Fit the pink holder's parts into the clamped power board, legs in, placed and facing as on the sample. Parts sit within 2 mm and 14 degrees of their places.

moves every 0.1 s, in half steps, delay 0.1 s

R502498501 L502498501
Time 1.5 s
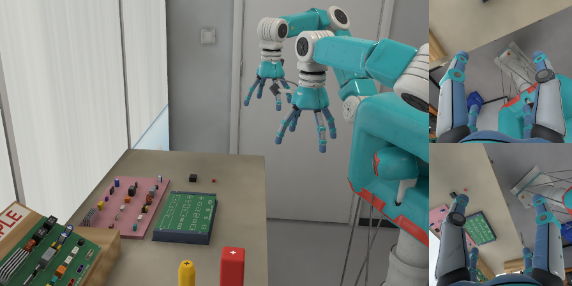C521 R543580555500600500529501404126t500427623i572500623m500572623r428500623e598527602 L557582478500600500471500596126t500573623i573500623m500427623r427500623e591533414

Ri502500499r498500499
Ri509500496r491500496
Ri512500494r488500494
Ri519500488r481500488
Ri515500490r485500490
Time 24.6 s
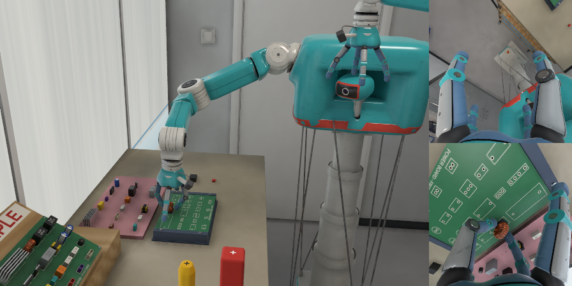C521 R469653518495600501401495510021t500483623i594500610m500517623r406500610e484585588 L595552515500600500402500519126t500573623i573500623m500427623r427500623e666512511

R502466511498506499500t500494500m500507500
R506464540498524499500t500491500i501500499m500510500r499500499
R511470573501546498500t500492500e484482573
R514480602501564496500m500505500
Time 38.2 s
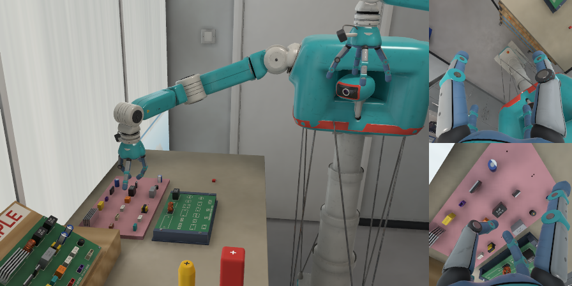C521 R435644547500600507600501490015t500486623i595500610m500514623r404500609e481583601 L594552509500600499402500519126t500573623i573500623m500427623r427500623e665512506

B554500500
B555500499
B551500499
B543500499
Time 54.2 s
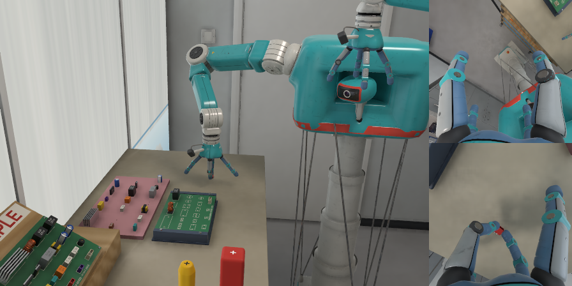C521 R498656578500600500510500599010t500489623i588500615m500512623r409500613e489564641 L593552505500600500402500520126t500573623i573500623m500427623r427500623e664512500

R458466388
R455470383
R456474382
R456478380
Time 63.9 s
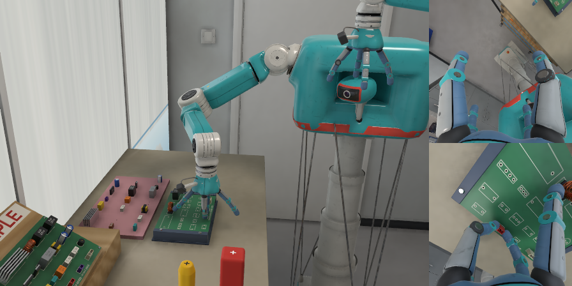C521 R495654510499600499511501599010t500488623i591500613m500512623r409500612e485593582 L593552505500600500402500520126t500573623i573500623m500427623r427500623e664512500

hold
hold
R501500503498500499500m500499500
R503504503t500501500i501500499
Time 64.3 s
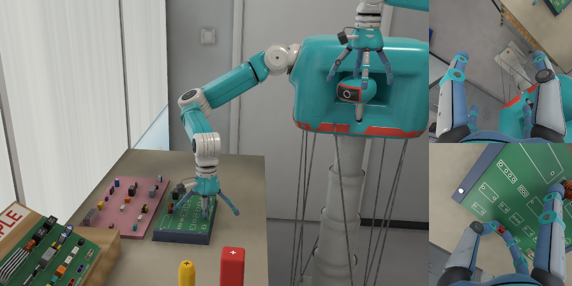C521 R495654510499600499511501599010t500488623i591500613m500512623r409500612e485593582 L593552505500600500402500520126t500573623i573500623m500427623r427500623e664512500

Rt500499500i501500500m500501500
Rt500497500m500502500
Rm500503500
Rt500498500i501500500
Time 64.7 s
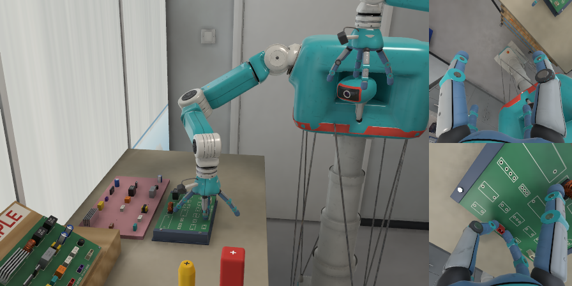C521 R496655510499600498511502599014t500486623i591500613m500514623r409500612e485593582 L593552505500600500402500520126t500573623i573500623m500427623r427500623e664512500

Ri503500498m500501500r497500498
Rt500499500i503500497r496500498
R502494501i503500497
R502482501i503500497r497500498
R497468501500502500500i502500498
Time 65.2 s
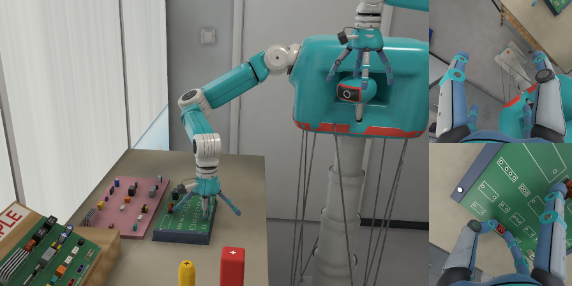C521 R496655510499600499511502599017t500485623i592500612m500515623r406500610e485593582 L593552505500600500402500520126t500573623i573500623m500427623r427500623e664512500

R482454502500516500500
R461446504500534500500i502500498
R427456503501564498500i505500496
R399472504503592499500
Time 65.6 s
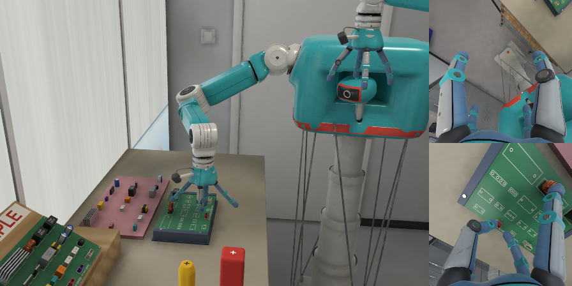C521 R492646510499600498523502597017t500485623i591500613m500515623r404500609e483589583 L593552505500600500402500520126t500573623i573500623m500427623r427500623e664512500

R386486506503604499500
R382494505502606501500
R385502503500606500500e506504477
R391510503500600500500e509506467
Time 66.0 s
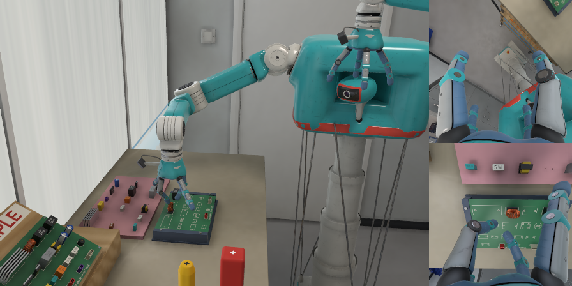C521 R468643511499600500583500556017t500485623i595500609m500515623r404500609e482586582 L593552505500600500402500520126t500573623i573500623m500427623r427500623e664512500

R408524505500584500500e511506461
R431534504501564503500
R463536502501536503500
R487530502499512502500
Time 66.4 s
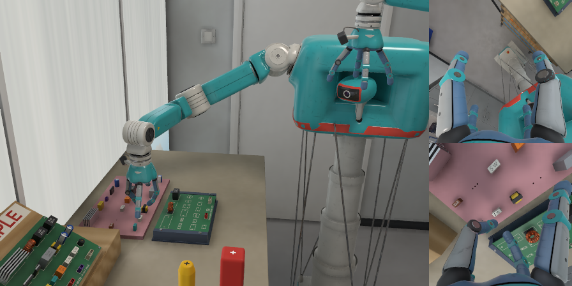C521 R448648512500600501600500495017t500485623i596500609m500515623r404500609e484587574 L593552505500600500402500520126t500573623i573500623m500427623r427500623e664512500

R497516501
R499504502
hold
hold
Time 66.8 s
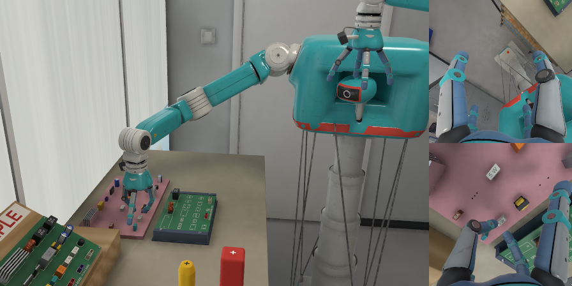C521 R446652512500600501599500490017t500485623i596500609m500515623r404500609e485589572 L593552505500600500402500520126t500573623i573500623m500427623r427500623e664512500

hold
R501518504
R500534506t500505500m500495500
R501530504t500506500
R500516500t500506500m500494500
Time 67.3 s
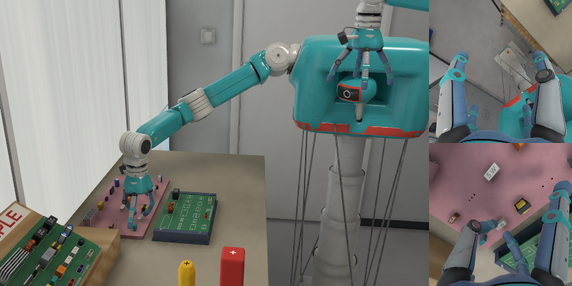C521 R446656513500600501600500490016t500485624i596500609m500515623r404500609e486590572 L593552505500600500402500520126t500573623i573500623m500427623r427500623e664512500

R500506500t500506500m500494500
Rt500502499m500498499
Rt500503498i499500501m500495497r501500501
R502500501i498500502m500494496r503500502
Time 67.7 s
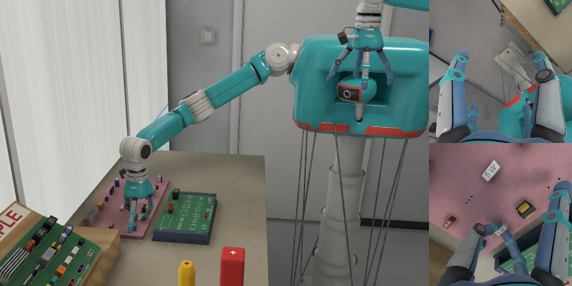C521 R446659512500600501600500490007t500491624i596500609m500511625r404500609e487591571 L593552505500600500402500520126t500573623i573500623m500427623r427500623e664512500

Rt500505498i497500502m500493497r503500503
Ri497500502r503500502
Rr504500503
Ri496500503
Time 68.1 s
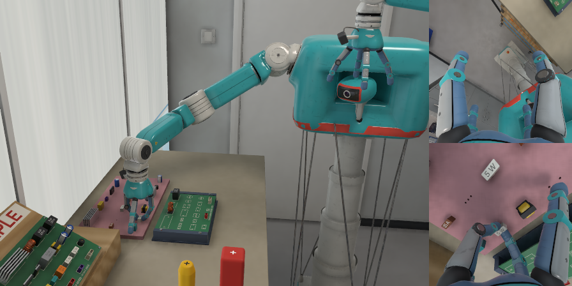C521 R446659512500600501600500490005t500492623i592500612m500510623r408500612e487591571 L593552505500600500402500520126t500573623i573500623m500427623r427500623e664512500

R499496502r503500503
R499488502
R501476503
R511460504r499500499
R523448508
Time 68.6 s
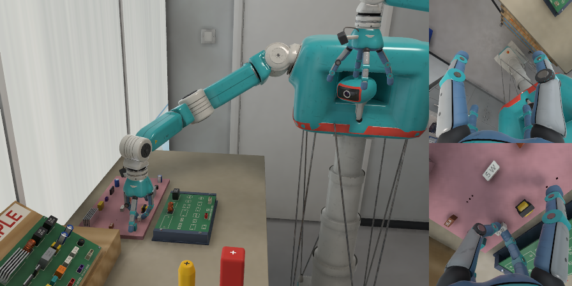C521 R446657512500600501600500490004t500492624i589500614m500509624r411500614e486590572 L593552505500600500402500520126t500573623i573500623m500427623r427500623e664512500

R551446513
R580450521r501500500e490504562
R601460526
R609472526
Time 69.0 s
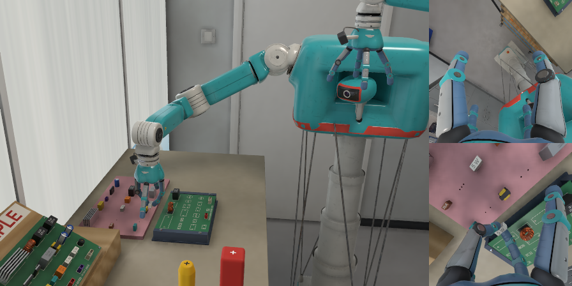C521 R457646515499600500600501490006t500491624i589500615m500510624r410500614e483589582 L593552505500600500402500520126t500573623i573500623m500427623r427500623e664512500

R611488527
R606502525
R586518521501502498500
R563532515
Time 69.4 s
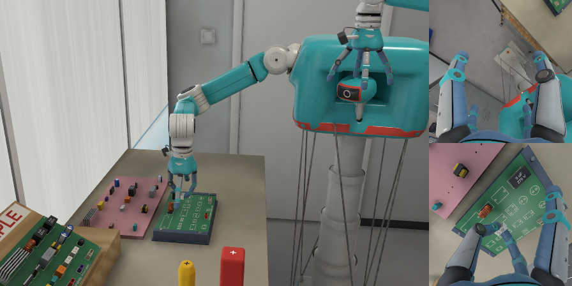C521 R480644520499600500600501490006t500491624i589500615m500510624r411500614e484592592 L593552505500600500402500520126t500573623i573500623m500427623r427500623e664512500

R535534508
R513528504
R504516501
R500504500
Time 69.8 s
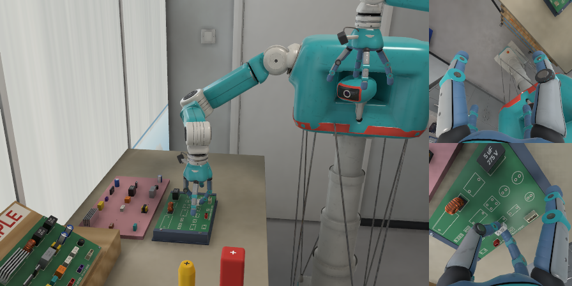C521 R489651522499600501599501489006t500491624i589500615m500510624r411500614e486596594 L593552505500600500402500520126t500573623i573500623m500427623r427500623e664512500

hold
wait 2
R499500502
R497504501
R499504502
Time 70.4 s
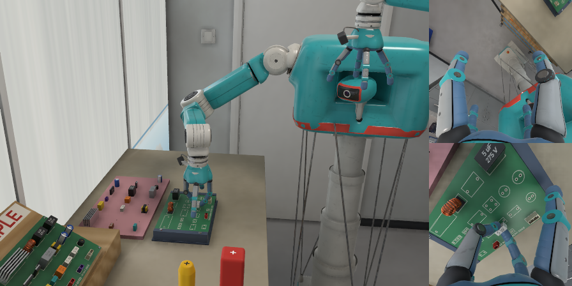C521 R489652522499600501599501489006t500491624i589500615m500510624r411500614e487597594 L593552505500600500402500520126t500573623i573500623m500427623r427500623e664512500

R499502502499500502500
R501504503
R502506501
hold
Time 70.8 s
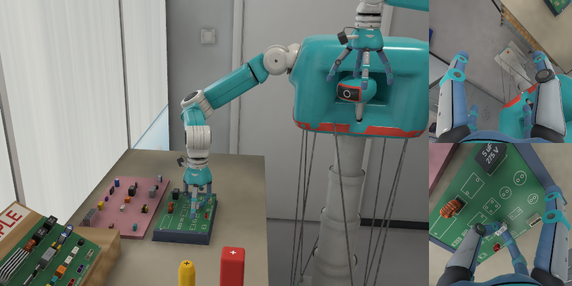C521 R489653522499600500599501489006t500491624i589500615m500510624r411500614e487597594 L593552505500600500402500520126t500573623i573500623m500427623r427500623e664512500

hold
hold
hold
hold
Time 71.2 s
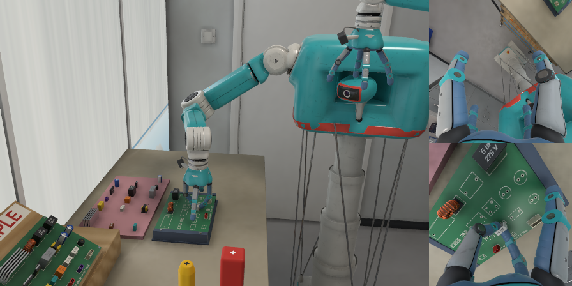C521 R489654522499600500599501489006t500491624i589500615m500510624r411500614e487597594 L593552505500600500402500520126t500573623i573500623m500427623r427500623e664512500

R501502503500498500500t500502499m500496499
R501504503t500499500m500499500
Rt500498500m500501500
Rt500497500m500503500
